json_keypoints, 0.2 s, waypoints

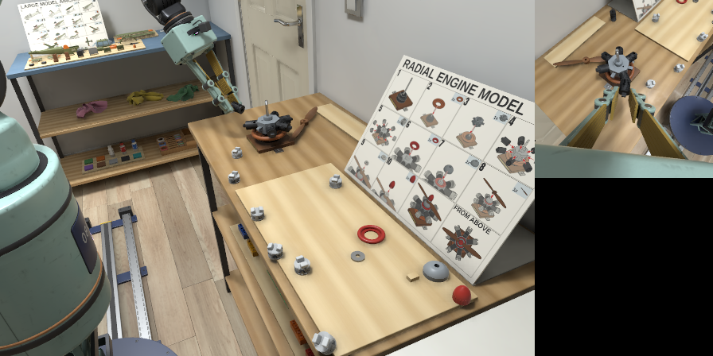R 561 338 915, 34 -40 -85, -84 -54 -8, 25. Camera 292 -753 1353, 26 80 -53, 93 -36 -9
{"arm": {"points": [520.3, 386.1, 1016.8, 579.9, 350.3, 916.4, 541.9, 326.0, 912.8]}}

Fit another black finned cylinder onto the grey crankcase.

{"arm": {"points": [541.5, 440.8, 995.1, 597.9, 383.8, 903.2, 557.8, 365.2, 900.7]}}
